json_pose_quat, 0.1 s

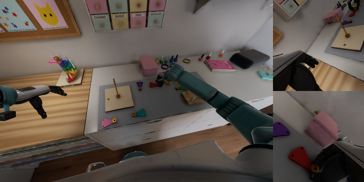R 550 -283 27, 0 0 -100, 99 -13 0, 15, tips 15 32 124, 24 63 126, 7 61 125. L 416 304 171, 0 0 -100, -91 42 0, 96, tips 15 12 123, 21 -106 124, 4 -106 125. Base. Head -12 52. Camera 131 -16 538, 60 -13 -79, -21 -98 0
{"right": {"position": [0.550, -0.283, 0.027], "rotation": [0.000, 0.752, 0.659, -0.002], "gripper": 0.015, "thumb": [0.015, 0.032, 0.124], "index": [0.024, 0.063, 0.126], "middle": [0.007, 0.061, 0.125]}, "left": {"position": [0.416, 0.304, 0.171], "rotation": [0.000, -0.539, 0.842, 0.002], "gripper": 0.096, "thumb": [0.015, 0.012, 0.123], "index": [0.021, -0.106, 0.124], "middle": [0.004, -0.106, 0.125]}, "base": [0.000, 0.000, 0.000], "head": [-0.209, 0.906]}

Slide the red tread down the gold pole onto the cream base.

{"right": {"gripper": 0.000, "thumb": [0.016, 0.041, 0.122], "index": [0.023, 0.057, 0.124], "middle": [0.006, 0.057, 0.123]}, "head": [-0.208, 0.905]}
